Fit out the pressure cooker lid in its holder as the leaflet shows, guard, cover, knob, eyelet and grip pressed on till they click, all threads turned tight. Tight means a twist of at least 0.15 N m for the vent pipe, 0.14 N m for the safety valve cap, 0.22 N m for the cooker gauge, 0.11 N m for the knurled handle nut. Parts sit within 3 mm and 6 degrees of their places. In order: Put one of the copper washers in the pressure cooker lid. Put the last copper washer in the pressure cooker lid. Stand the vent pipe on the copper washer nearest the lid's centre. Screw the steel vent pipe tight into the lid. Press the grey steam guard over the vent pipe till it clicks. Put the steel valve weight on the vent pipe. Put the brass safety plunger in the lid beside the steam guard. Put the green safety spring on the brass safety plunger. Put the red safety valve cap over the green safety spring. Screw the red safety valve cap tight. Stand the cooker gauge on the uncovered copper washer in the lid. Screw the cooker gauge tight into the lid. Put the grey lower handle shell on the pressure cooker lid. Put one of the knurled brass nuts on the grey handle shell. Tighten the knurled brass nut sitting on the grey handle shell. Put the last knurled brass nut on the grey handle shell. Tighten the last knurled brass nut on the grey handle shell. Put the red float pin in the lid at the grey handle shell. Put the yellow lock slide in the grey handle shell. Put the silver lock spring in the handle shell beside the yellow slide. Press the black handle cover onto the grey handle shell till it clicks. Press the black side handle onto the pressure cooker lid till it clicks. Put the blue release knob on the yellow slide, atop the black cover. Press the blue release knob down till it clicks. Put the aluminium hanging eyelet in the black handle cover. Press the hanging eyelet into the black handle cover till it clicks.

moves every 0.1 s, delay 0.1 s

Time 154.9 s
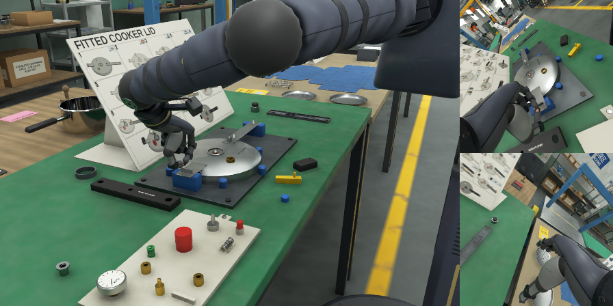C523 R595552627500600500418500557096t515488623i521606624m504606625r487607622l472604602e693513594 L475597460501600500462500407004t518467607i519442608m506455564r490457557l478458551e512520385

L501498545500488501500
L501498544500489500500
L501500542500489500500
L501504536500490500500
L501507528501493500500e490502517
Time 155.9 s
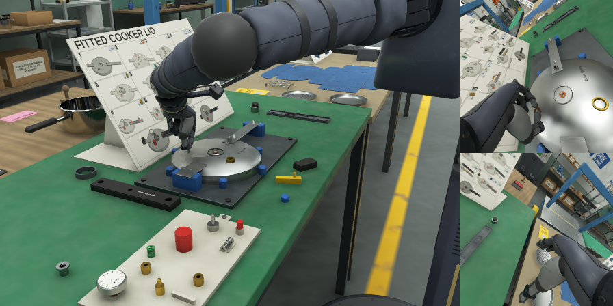C523 R595552627500600500418500557096t515488623i521606624m504606625r487607622l472604602e693514594 L475601493500600499491499400004t518467607i519442608m506455563r490457556l478458551e500525402

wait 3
L499501500
L499503500
L500503500
L500502500
hold
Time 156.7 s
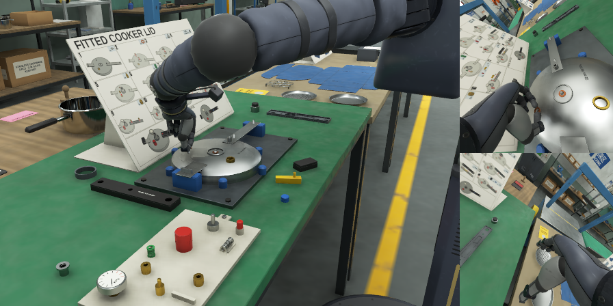C523 R595552627500600500418500557096t515488623i521606624m504606625r487607622l472604602e693514594 L475602493500600499491499400004t518467607i519442608m506455563r490457556l478458551e500525402

hold
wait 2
L499500499
L499501499
L500503500
L500503500
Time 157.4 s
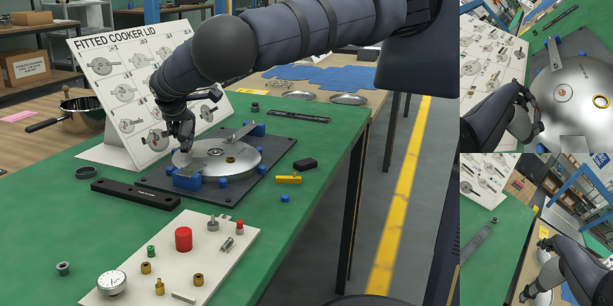C523 R595552627500600500418500557096t515488623i521606624m504606625r487607622l472604602e693514594 L475603493500600499491499400004t518467607i519442608m506455563r490457556l478458551e500525402

L500503500
hold
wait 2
L500501500
L500502500t500496498i500505497
L500502500t500499499i500502499
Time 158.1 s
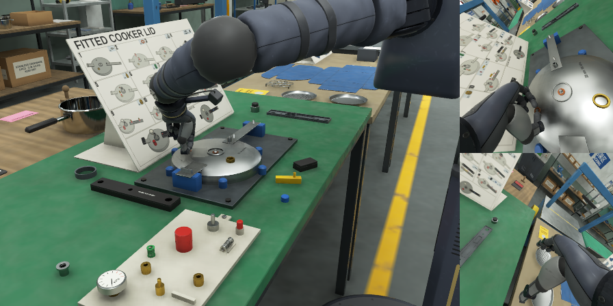C523 R595552627500600500418500557096t515488623i521606624m504606625r487607622l472604602e693514594 L475604493500600499491499400004t518467607i519442608m506455563r490457556l478458551e500526403

Lt500501500i500499500
Lt500503500i500498500
Lt500504501i500496500
Lt500503500i500494500m500501504r500501502l500501501
Li499496500m500500506r500502506l501503503
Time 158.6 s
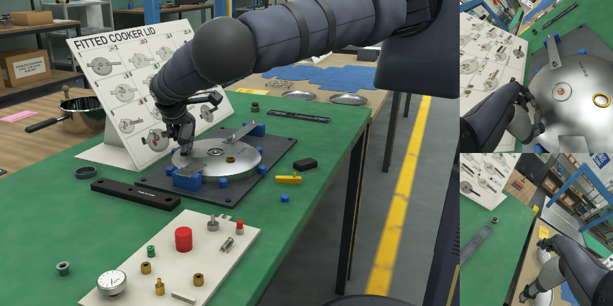C523 R595552627500600500418500557096t515488623i521606624m504606625r487607622l472604602e693514594 L475605493500600499491499400007t518470607i518440608m506455563r490457556l478458551e500526403

Lm500500506r500501504l500501503
Lm500500506r500503504l501501505
Lm500501505r500502504
Lm500500502r500501505l501501504
Lm500500502
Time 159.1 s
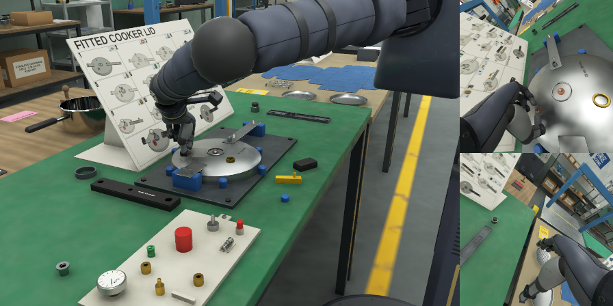C523 R595552627500600500418500557096t515488623i521606624m504606625r487607622l472604602e693514594 L475604493500600499491499400010t518471607i517436608m506456572r490460563l478460557e500526403

hold
L501498500l500500501
L501490498
L501481494500499500500t499504500i499496500
L504480480500498500500t499505500i499495500
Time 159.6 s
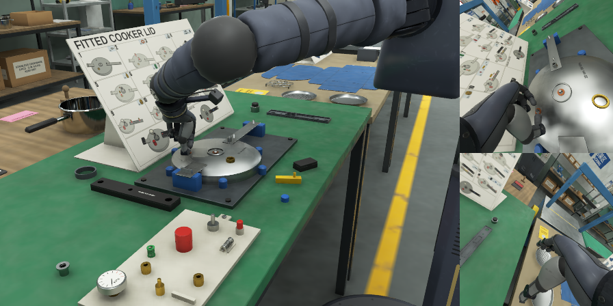C523 R595552627500600500418500557096t515488623i521606624m504606625r487607622l472604602e693514594 L475604493500600499491499400010t518471607i517435608m506456574r490460566l479461559e500526402

L508485465500498500500
L510492456500497500500
L511498453500497500500
L511501452500497499500
L511501453500497499500
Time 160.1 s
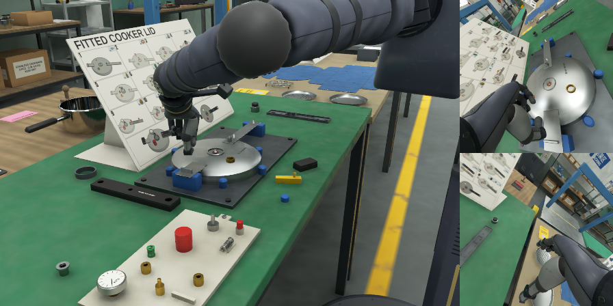C523 R595552627500600500418500557096t515488623i521606624m504606625r487607622l472604602e693514594 L479596474499600500496500400018t517476607i517431608m506456574r490460566l478461560e512520386

L511501453500497500500
L511501452500497500500
L511501452500497499500
L511501453500497499500e533489479
L511501454500497500500
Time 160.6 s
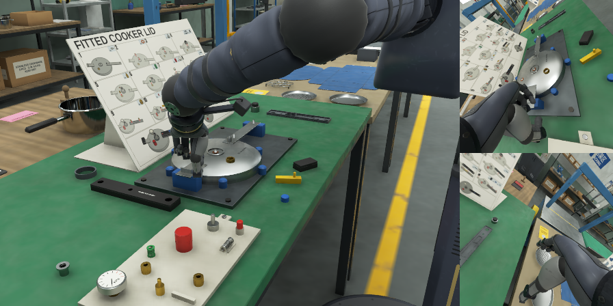C523 R595552627500600500418500557096t515488623i521606624m504606625r487607622l472604602e693514594 L486596447500600500502500400018t517476607i517430608m506456574r490460566l478461560e530512371

L510501456500497500500
L509502461500497499500
L507503468500497500500
L505505477
L503506485
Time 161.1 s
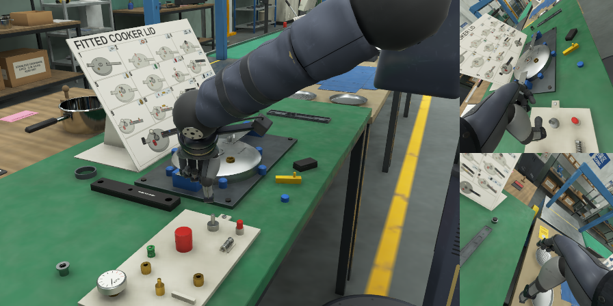C523 R595552627500600500418500557096t515488623i521606624m504606625r487607622l472604602e693514594 L492597425499600501508501400018t517476607i517430608m506456574r490460566l478461560e546508363

L501504493
hold
hold
hold
L500508501
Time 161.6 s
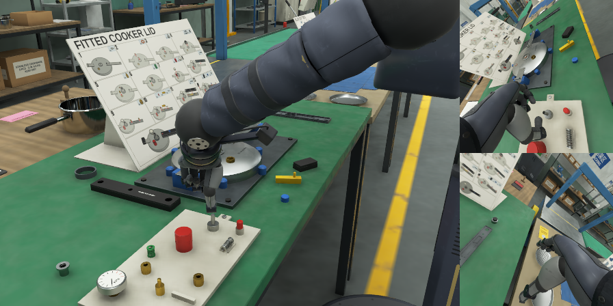C523 R595552627500600500418500557096t515488623i521606624m504606625r487607622l472604602e693514594 L493599421499600501508501400018t517476607i517430608m506456574r490460566l478461560e548507363

L500516501
L499519500
L499520500
L500519500
L501516501
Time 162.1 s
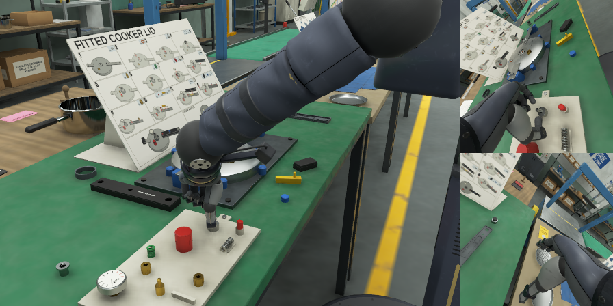C523 R595552627500600500418500557096t515488623i521606624m504606625r487607622l472604602e693514594 L493608421500600501508501400018t517476607i517430608m506456574r490460566l478461560e543510364

L500512500
L500509500
L500505500
hold
hold
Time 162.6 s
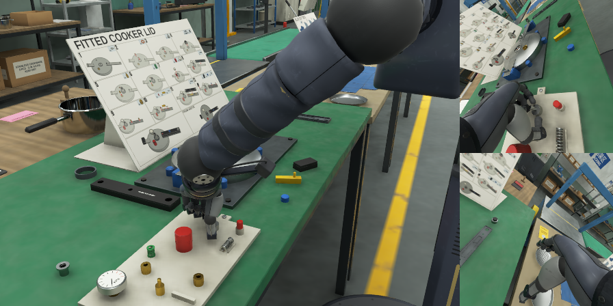C523 R595552627500600500418500557096t515488623i521606624m504606625r487607622l472604602e693514594 L493613421500600501508501400018t517476607i517430608m506456574r490460566l478461560e540512365

Lt501496500i501505500
Lt501495500
Li501506500
Li500506500
Lt500498500i500506500
Lt499502499i500501499
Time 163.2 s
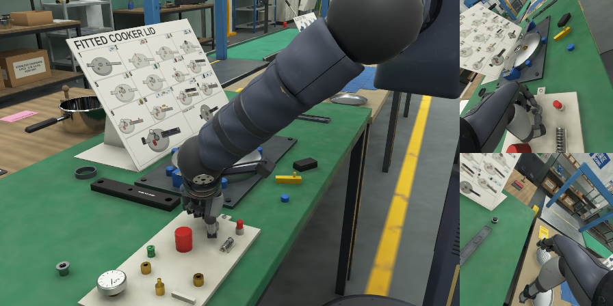C523 R595552627500600500418500557096t515488623i521606624m504606625r487607622l472604602e693514594 L493613421500600500508501400010t518471607i518437609m506456574r490460566l478461560e540512365

Lt500498498i501503497m500500499r500500499l500500499
Lt500494497i501506496m500500497r500500497l501500497
Lt501491497i502508496
Lm500500497r500500497l501499497
Lt501492497i502510496m500500497r500500497l501499497
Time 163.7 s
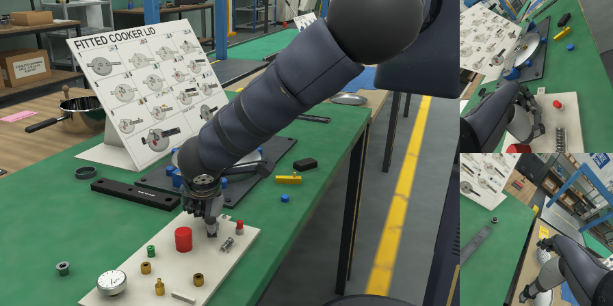C523 R595552627500600500418500557096t515488623i521606624m504606625r487607622l472604602e693514594 L493613421500600500508501400008t517470606i518438607m506456571r490460563l479461557e540512365

Lm500500497
Lm500500497r500500497l500500498
L500498501t501492496m500500497r500499497l500500498
L500491506
L500483514m500500497r500499497l500499498
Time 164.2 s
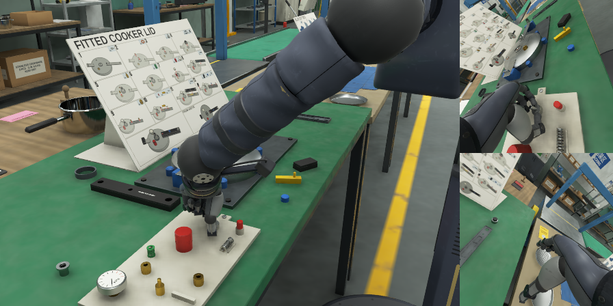C523 R595552627500600500418500557096t515488623i521606624m504606625r487607622l472604602e693514594 L493613422500600500508500400007t518470606i519438608m506456567r490460559l479460553e540512365

L501482530
L500485545
L500488552m500499498r500499499l500499499
L500490554500500499500
L500490553
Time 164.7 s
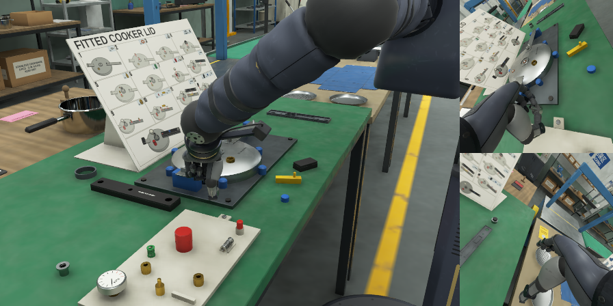C523 R595552627500600500418500557096t515488623i521606624m504606625r487607622l472604602e693514594 L492604443500600500508500400008t518469606i519438608m506455563r490458557l478458551e534511368

L500489553r499498499
L500489553
L500490553
L500490553
L500490552e470510531
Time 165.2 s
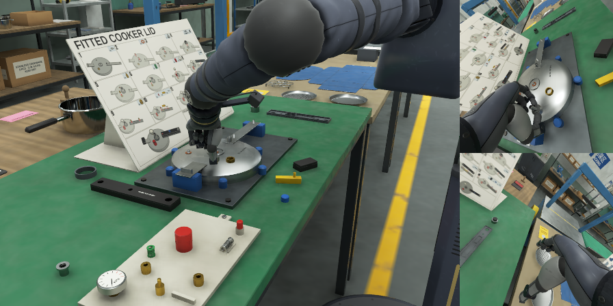C523 R595552627500600500418500557096t515488623i521606624m504606625r487607622l472604602e693514594 L491599473500600500508500400008t518469606i519438608m506455563r490457556l478458551e518518379

L500494546
L500499538
L501507524
L500512511
L500509503
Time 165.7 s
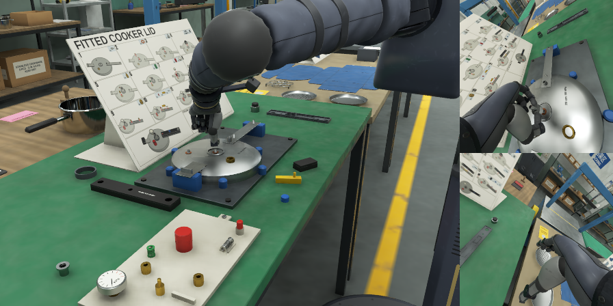C523 R595552627500600500418500557096t515488623i521606624m504606625r487607622l472604602e693514594 L491599493500600500508500400008t518469606i519438608m506455563r490457556l478458551e505523394

hold
hold
hold
L500500499
L500501498
L500502499
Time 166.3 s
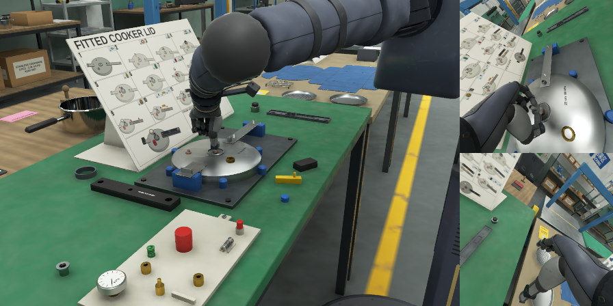C523 R595552627500600500418500557096t515488623i521606624m504606625r487607622l472604602e693514594 L491600493500600500508500400008t518469606i519438608m506455563r490457556l478458551e504524396

L500503500
hold
hold
hold
L501500500
L501501500
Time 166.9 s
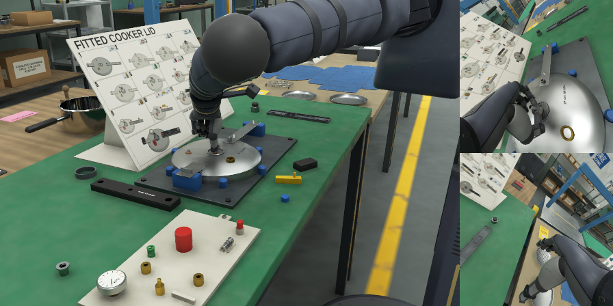C523 R595552627500600500418500557096t515488623i521606624m504606625r487607622l472604602e693514594 L491601493500600500508500400008t518469606i519438608m506455563r490457556l478458551e504525396

L500502500
L500503500
L500504500
L500503500
hold
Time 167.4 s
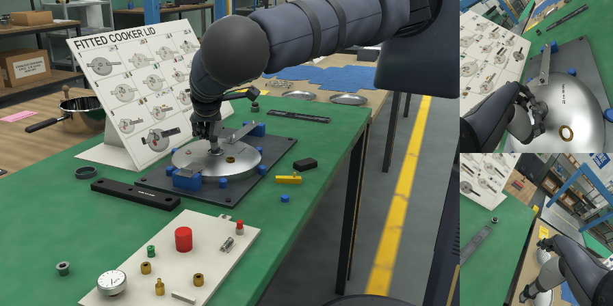C523 R595552627500600500418500557096t515488623i521606624m504606625r487607622l472604602e693514594 L491603493500600500508500400008t518469606i519438608m506455563r490457556l478458551e504525396

L500501500
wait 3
L500502500499502500500
L500502500499512500500
L500502500500523500500
L500502501500529500500
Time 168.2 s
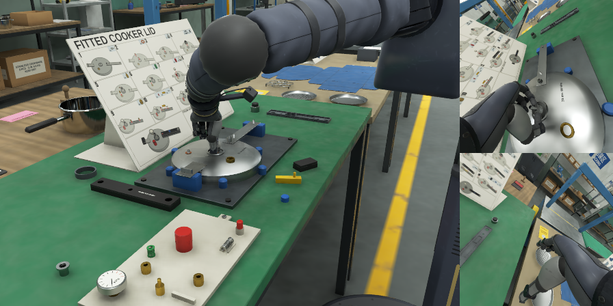C523 R596552627500600500418500557096t515488623i521606624m504606625r487607622l472604602e693514594 L491603493500600500496500400008t518469606i519438608m506455563r490457556l478458551e503525397

L500502501500533500500
L501502501500541500500
L501502501500548500500
L501502501500553499500
L502502501500555499500e486508546
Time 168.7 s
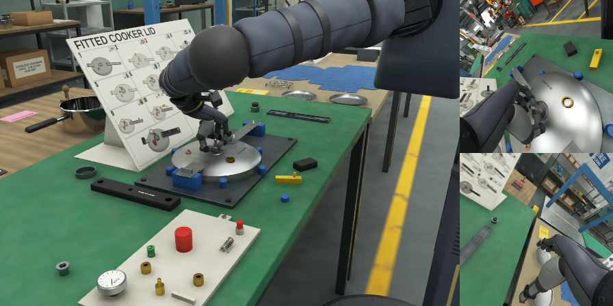C523 R595552627500600500418500557096t515488623i521606624m504606625r487607622l472604602e693514594 L492603494499600500428500430008t518469606i519438608m506455563r490457556l478458551e498529408

L502502501500555500500
L502502500500555500500
L502502500499555500500e493500545
L502502499499555500500
L502502499499556500500
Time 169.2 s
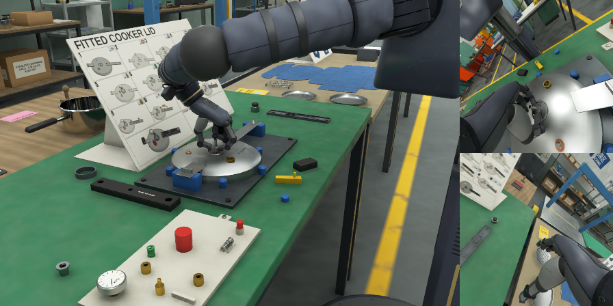C523 R595552627500600500418500557096t515488623i521606624m504606625r487607622l472604602e693514594 L493603494500600500404500527008t518469606i519438608m506455563r490457556l478458551e492532432

L502502498500556500500e499495529
L501502498500555500500
L501502498499550500500e499489518
L501502499499531500500
L500502499500512500500t501495498i501508497
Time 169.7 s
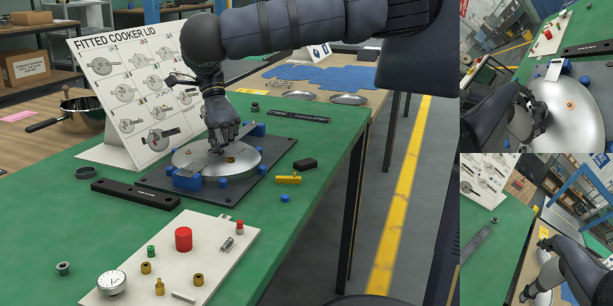C523 R596552627500600500418500557096t515488623i521606624m504606625r487607622l472604602e693513594 L493603493500600500468500595008t519469606i519438608m506455563r490457556l478458551e491528446

L500502499500504500500t500498499i500502499
L500502500500502500500t500501500i500499500
Lt500503500i500498500
Lt499504501i500497500
hold
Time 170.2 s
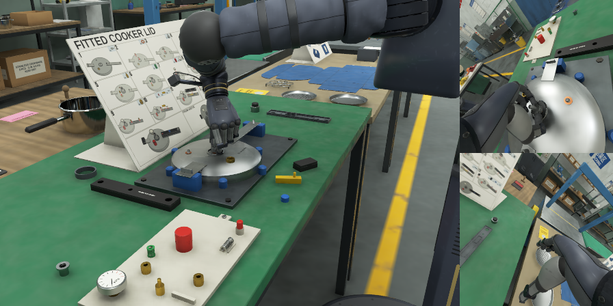C523 R595552627500600500418500557096t515488623i521606624m504606625r487607622l472604602e693513594 L493604493500600500474500597011t519471606i518436608m506455563r490457556l478458551e491528447

Lt500501500i500497500m500500501r500501501l500500501
L500499500500496500500t499500499m500501505r500502504l500502504
L500499500500478500500i499499499m500501506r500501503l500501503e500502496
L499500501500459500500m500500506r500502506l501502505
L499500501500452500500m500500506r500500504l500500503e500505485
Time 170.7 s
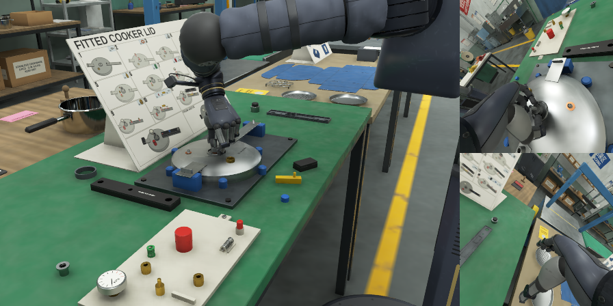C523 R595552627500600500418500557096t515488623i521606624m504606625r487607622l472604602e693513594 L493604494500600500452500588014t517473606i518433608m506456568r490458559l478459554e491528446

L498500500500452500500m500500505r500500504l500500503
L498499501500452500500r500500502l500500502
L499499501501451500500i500501500m500500502r500500502e502503468
L499500500501451500500r500500502
L498499499501451500500r500500502l501500501e505498460
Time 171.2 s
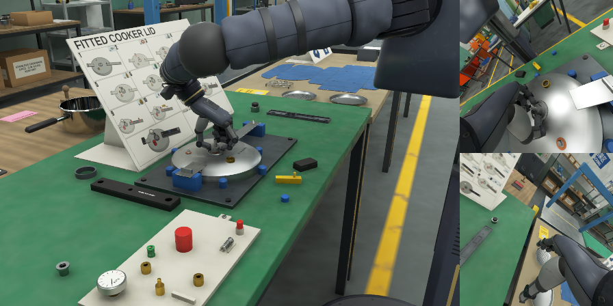C523 R595552627500600500418500557096t515488623i521606624m504606625r487607622l472604602e693513594 L492603494499600499401499513013t517473606i517433607m506456574r490459564l478460558e492531434

L498499499501452500500r500501501
L499499499501452500500
L499500499501451500500l500501501e512494458
L499499499501452500500
L500499498501455500500
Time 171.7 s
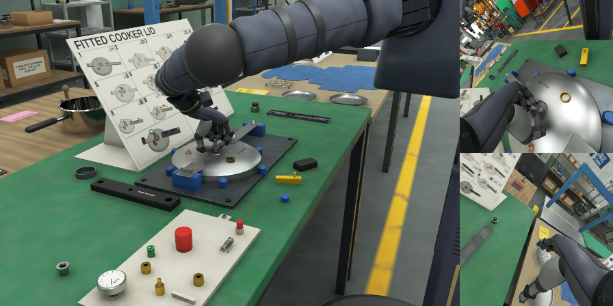C523 R595552627500600500418500557096t515488623i521606624m504606625r487607622l472604602e693514594 L491603494500600499431499428013t517473606i517434607m506456574r490460566l478461559e497529412

L500500498500458501500
L500500499500463501500l501500500
L501499499501468500500
L501499499501470500500
L501500499500471500500e507504490
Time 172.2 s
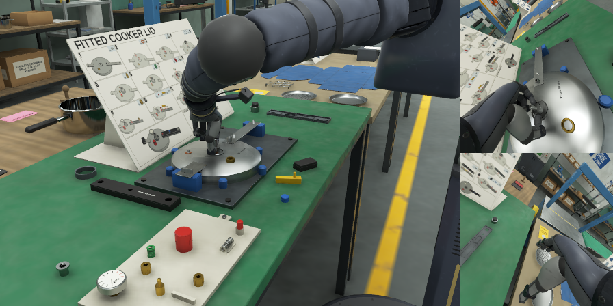C523 R595552627500600500418500557096t515488623i521606624m504606625r487607622l472604602e693514594 L491603493500600499496499400013t517473606i517434607m506456574r490460566l479461560e503525398

L501500500500470500500e508513491
L501500499500468500500e509519493
L500499499500466500500
L499500499500462501500
L499500500500458501500
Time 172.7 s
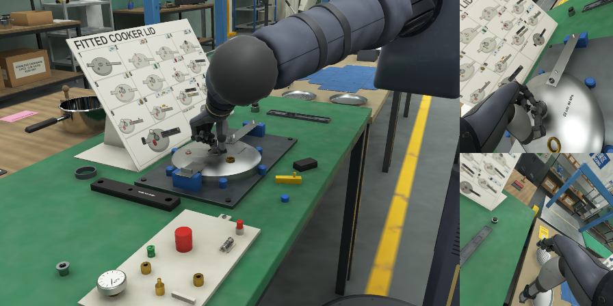C523 R595552627500600500418500557096t515488623i521606624m504606625r487607622l472604602e693514594 L492603492501600500555499416013t517473606i517434607m506456574r490460566l479461560e507531394

L501499500500455500500
L501500500499452500500
L501500500499451500500
L501500500499454501500t500496500i500504500e494529541
L501500500498471501500t500495500
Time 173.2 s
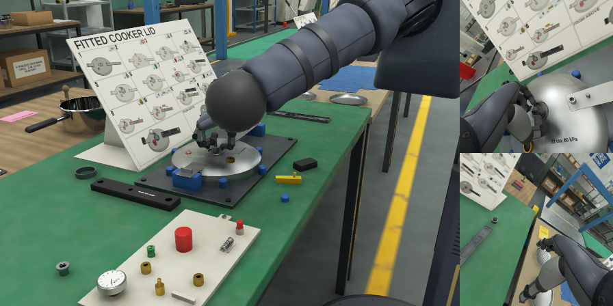C523 R595552627500600500418500557096t515488623i521606624m504606625r487607622l472604602e693514594 L492603492501600501599500489013t517473606i517434607m506456574r490460566l479461560e504546407

L501500500498488500500i500505500
L500501499499496500500t500502500i500501500
L500501499500498500500t501499499i501503499m500500499r500500499l500500499
Lt501495498i501506497m500500497r500500497l500500497
Lt501492497i501507496l501500497
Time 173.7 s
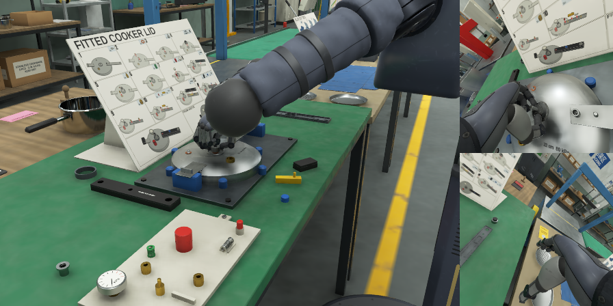C523 R595552627500600500418500557096t515488623i521606624m504606625r487607622l472604602e693513594 L492603492500600501600500509009t517471606i518437608m506456574r490460565l479461559e503551414

Lm500500497r500500497
Lt501491497i502508497m500500497r500500497l501499497
L500500501500504500500t501492497m500500497
L499500501500523500500m500500497r500500497l500500498
L498500501500543500500i501509496m500500497r500499497l500500498
L499501501500552500500
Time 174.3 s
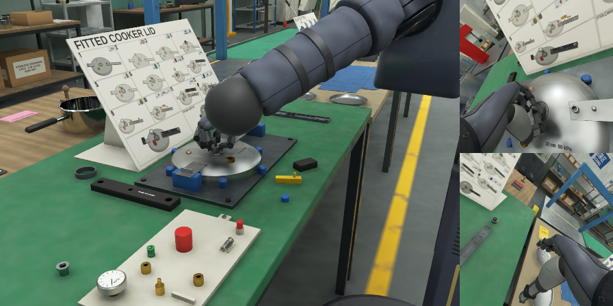C523 R595552627500600500418500557096t515488623i521606624m504606625r487607622l472604602e693513594 L492603492500600500600500494008t517469606i519437608m506456568r490460560l479460554e504548411

L499501501500553500500m500500497r500499498l500499498e506466465
L500501501500550499500
L501501501500547499500e500469486
L501501501501541499500m500499498r500499499l500499499e495469496
L500501501501533500500e493476503
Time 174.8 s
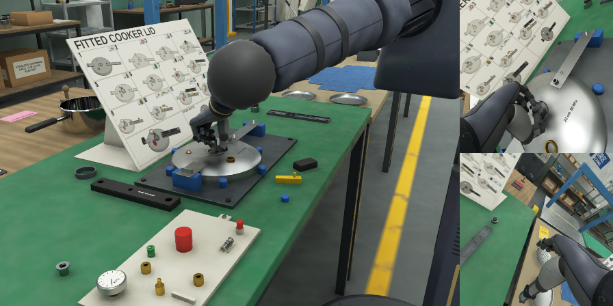C523 R595552627500600500418500557096t515488623i521606624m504606625r487607622l472604602e693514594 L491603493500600499552499415007t518469606i518437608m506456564r490459557l478460552e506531395

L500500500501529500500
L500500500500528500500r500499499
L500501500500528500500
L500501500500529500500e493497511
L501501500500530500500
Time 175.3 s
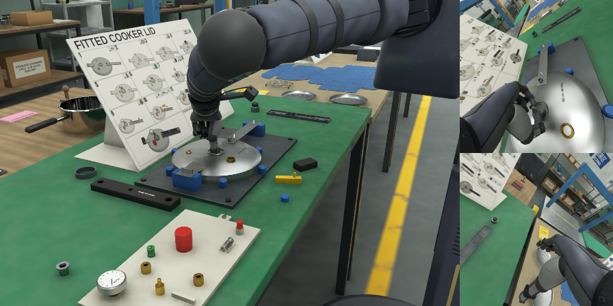C523 R595552627500600500418500557096t515488623i521606624m504606625r487607622l472604602e693514594 L491603493500600499497499400008t518469606i518437608m506455563r490458556l478459551e503524398

L501501500500533500500
L501501500500541500500e489507524
L502501501500548500500
L502501501500552500500
L502501500500553499500e487505544
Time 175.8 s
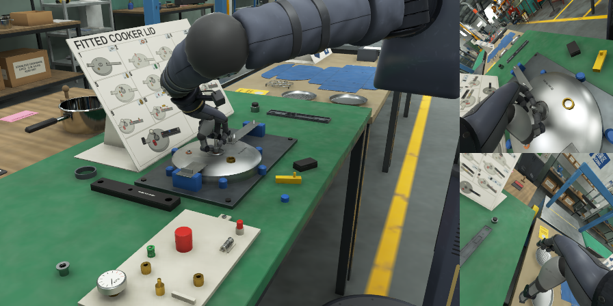C523 R595552627500600500418500557096t515488623i521606624m504606625r487607622l472604602e693514594 L492603494500600500432499427008t518469606i518437608m506455563r490458556l478459551e497526410

L502501500500554500500
L502501499500554500500
L502501499499553500500e495500542
L502501498499553501500
L501501498500554501500e498495534
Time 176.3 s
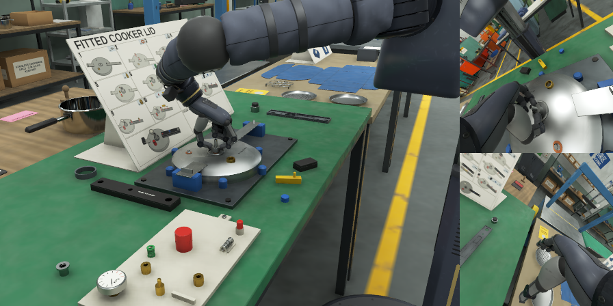C523 R595552627500600500418500557096t515488623i521606624m504606625r487607622l472604602e693513594 L493603494501600500402501520008t518469606i518437608m506455563r490458556l478459551e491528433

L501501497500554500500
L500501497500553500500
L500501498500548501500e500492516
L499501498500529501500
L499501499500511500500t499495498i501507497
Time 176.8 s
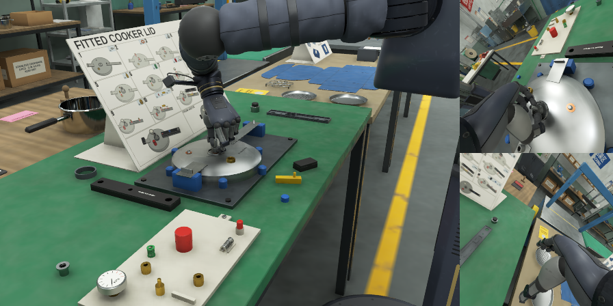C523 R595552627500600500418500557096t515488623i521606624m504606625r487607622l472604602e693513594 L493603493500600500464500593008t518469606i518437608m506455563r490458556l478459551e490525447

L499501499499503500500t500499499i500502499
L499501499500501500500t500501500i500499500
Lt500503500i500498500
L500500499500500500500t500504501i500497500
Lt500503500
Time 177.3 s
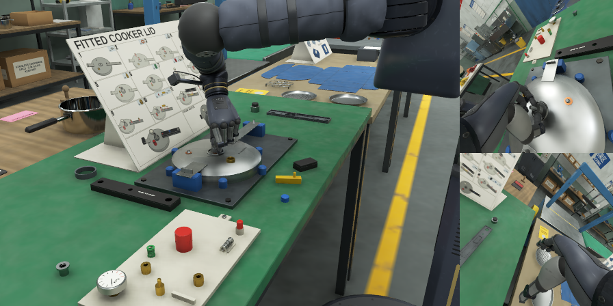C523 R595552627500600500418500557096t515488623i521606624m504606625r487607622l472604602e693513594 L493603493500600500474500597009t518470606i518436608m506455563r490458556l478459551e490524448

hold
L500500501500495500500m500500501
L500500501500475500500t500499500m500501505r500502503l500501504
L500500501500455500500m500502507r500502506l500501503e500506487
L499500501500448500500m500502508r500502505l501502506
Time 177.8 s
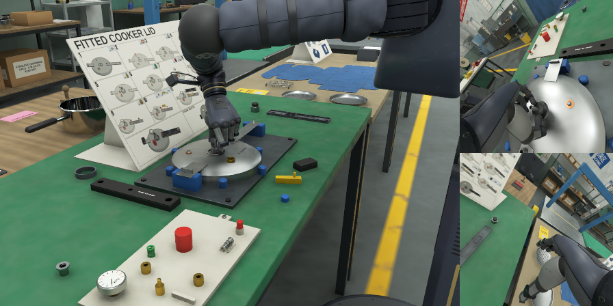C523 R595552627500600500418500557096t515488623i521606624m504606625r487607622l472604602e693513594 L493603493500600500459500591014t518473606i518434608m506455564r490458557l478459552e490525447

L498500501500447500500m500500506
L499500500501447500500m500499504r500500502l501501504e501504468
L499500500501447500500r500500502
L499500500501447500500r500500502e504499459
L499500500501446500500m500500501r500500502l500500501
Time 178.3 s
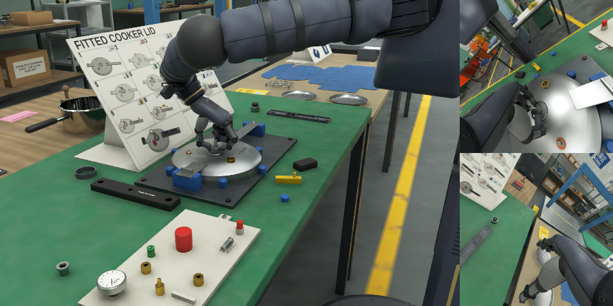C523 R595552627500600500418500557096t515488623i521606624m504606625r487607622l472604602e693513594 L492603494500600499401500513012t518472606i518434608m506456573r490460563l479461559e491528432

L499499499501446500500r500500502
L499499499501447500500e513494453
L499499499501447500500
L499499499501449500500e514488463
L500500499500458500500
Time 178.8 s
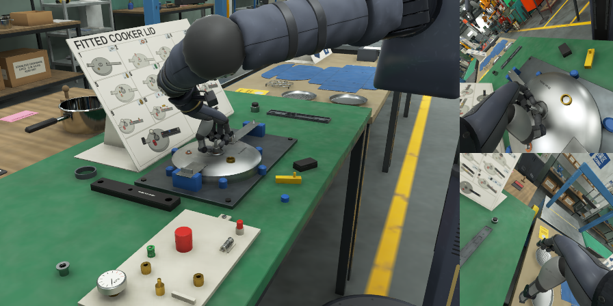C523 R595552627500600500418500557096t515488623i521606624m504606625r487607622l472604602e693514594 L492603494500600499430499429012t518472606i518434608m506456574r490460565l479461559e497526408

L501499500501467501500
L501500500501471501500
L501500499500472500500
L501500499500472499500
L501500499501472500500e508511490
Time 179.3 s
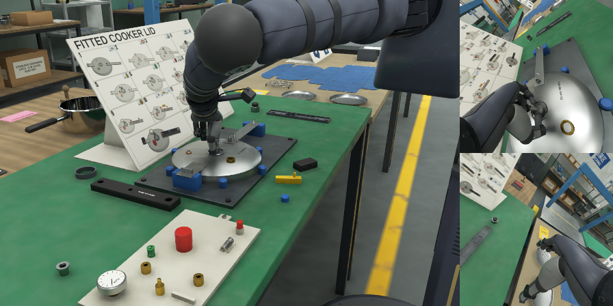C523 R595552627500600500418500557096t515488623i521606624m504606625r487607622l472604602e693513594 L492603493500600499499499400012t518472606i518434608m506456574r490460566l479461559e502521398

L501500499500472500500e509518489
L500500499500468500500e508523495
L499500499500462501500
L499500499500457501500
L500499500500452500500
